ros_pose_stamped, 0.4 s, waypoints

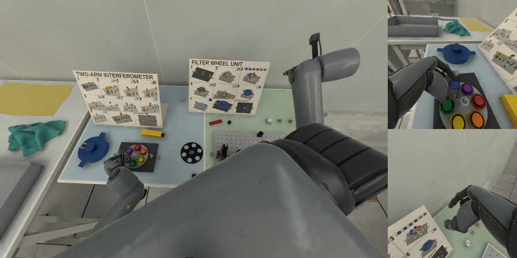R 337 -624 319, 64 -5 -77, -9 -100 -1, 19, tips 17 22 123, 26 71 125, 6 44 75, -13 40 66. L 437 182 57, 54 -31 -78, -38 -92 10, 13, tips 17 -25 123, 25 -66 125, 6 -45 64, -14 -43 57. Base. Head -28 60. Camera 109 -31 673, 44 -23 -87, -47 -88 0
right_pose: {position: {x: 0.3366, y: -0.6240, z: 0.3191}, orientation: {x: 0.939, y: -0.042, z: 0.341, w: 0.011}}
right_gripper: {position: 0.0190}
right_thumb: {thumb_x: 0.0168, thumb_y: 0.0219, thumb_z: 0.1234}
right_index: {index_x: 0.0257, index_y: 0.0710, index_z: 0.1251}
right_middle: {middle_x: 0.0056, middle_y: 0.0437, middle_z: 0.0746}
right_ring: {ring_x: -0.0131, ring_y: 0.0403, ring_z: 0.0662}
left_pose: {position: {x: 0.4366, y: 0.1825, z: 0.0573}, orientation: {x: 0.930, y: -0.165, z: 0.310, w: 0.111}}
left_gripper: {position: 0.0134}
left_thumb: {thumb_x: 0.0170, thumb_y: -0.0253, thumb_z: 0.1235}
left_index: {index_x: 0.0252, index_y: -0.0655, index_z: 0.1248}
left_middle: {middle_x: 0.0056, middle_y: -0.0448, middle_z: 0.0637}
left_ring: {ring_x: -0.0136, ring_y: -0.0430, ring_z: 0.0566}
base: {forward: 0.0000, left: 0.0000, turn_left: 0.000}
head: {pan: -0.493, tilt: 1.053}

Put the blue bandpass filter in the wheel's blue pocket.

right_pose: {position: {x: 0.3369, y: -0.6245, z: 0.3190}, orientation: {x: 0.939, y: -0.043, z: 0.341, w: 0.011}}
right_gripper: {position: 0.0193}
right_thumb: {thumb_x: 0.0169, thumb_y: 0.0213, thumb_z: 0.1235}
right_index: {index_x: 0.0254, index_y: 0.0711, index_z: 0.1250}
right_middle: {middle_x: 0.0056, middle_y: 0.0437, middle_z: 0.0747}
right_ring: {ring_x: -0.0133, ring_y: 0.0398, ring_z: 0.0660}
left_pose: {position: {x: 0.4367, y: 0.1821, z: 0.0551}, orientation: {x: 0.930, y: -0.166, z: 0.309, w: 0.110}}
left_gripper: {position: 0.0000}
left_thumb: {thumb_x: 0.0185, thumb_y: -0.0304, thumb_z: 0.1224}
left_index: {index_x: 0.0242, index_y: -0.0604, index_z: 0.1238}
left_middle: {middle_x: 0.0056, middle_y: -0.0448, middle_z: 0.0657}
left_ring: {ring_x: -0.0136, ring_y: -0.0420, ring_z: 0.0586}
head: {pan: -0.490, tilt: 1.053}
